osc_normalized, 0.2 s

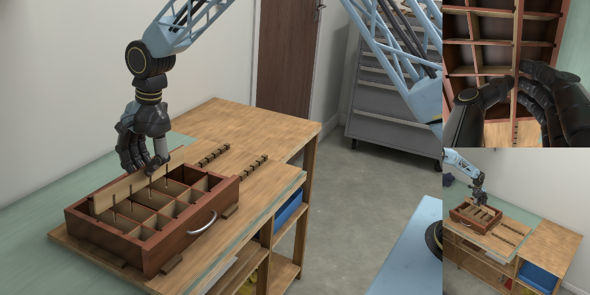R 774 48 156, 12 4 -99, 99 5 12, 0, tips 0 -14 176, 30 10 178, 0 10 178, -30 10 178. Base. Camera 60 725 700, 52 -73 -45, -81 -59 1

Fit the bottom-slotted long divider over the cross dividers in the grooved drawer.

[0.002, 0.001, -0.013, 0.000, 0.002, 0.007, 1.00, 0.000, 0.000, 0.000, 0.000, 0.000, 0.000, 0.000, 0.000, 0.000, 0.000, 0.000, 0.000, 0.000, 0.000, 0.000]
